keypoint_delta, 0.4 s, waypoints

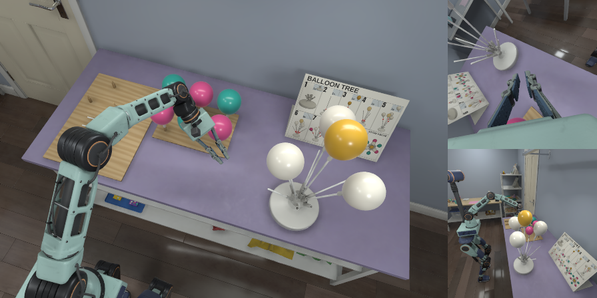R 40 997 529, 56 73 -39, -78 30 -55, 17. Base. Camera 1225, 4 87 49, 100 -5 0

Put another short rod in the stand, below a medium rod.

R407480527427560552430543543 B500500500
